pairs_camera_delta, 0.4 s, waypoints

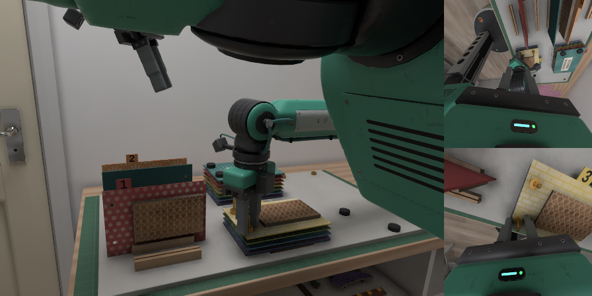R 51 150 625, -2 97 25, 64 -18 75, 28. L -103 -111 541, 35 91 22, 7 -26 96, 28. Base. Camera 1211, 2 -97 -26

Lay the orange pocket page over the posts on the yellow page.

R: position x=-1 y=-6 z=-1 rotation rx=+0.0 ry=+0.0 rz=+0.1 | L: position x=+0 y=+0 z=+0 | base forward=+0 left=+0 turn_left=+0.0
